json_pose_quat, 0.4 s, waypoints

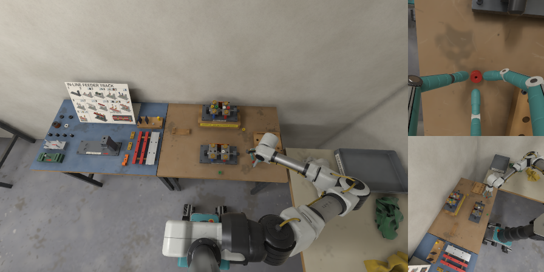R 446 -309 44, 0 0 -100, 91 -42 0, 26, tips 0 -20 199, 17 10 199, -17 9 199. Base. Camera 39 -7 1167, 45 3 -89, 5 -100 -1
{"arm": {"position": [0.446, -0.309, 0.044], "rotation": [0.001, 0.844, 0.537, 0.000], "gripper": 0.026, "thumb": [0.000, -0.020, 0.199], "index": [0.017, 0.010, 0.199], "middle": [-0.017, 0.009, 0.199]}, "base": [0.000, 0.000, 0.000]}

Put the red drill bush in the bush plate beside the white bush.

{"arm": {"position": [0.446, -0.308, 0.025], "gripper": 0.028, "thumb": [0.000, -0.021, 0.199], "middle": [-0.018, 0.010, 0.199]}}
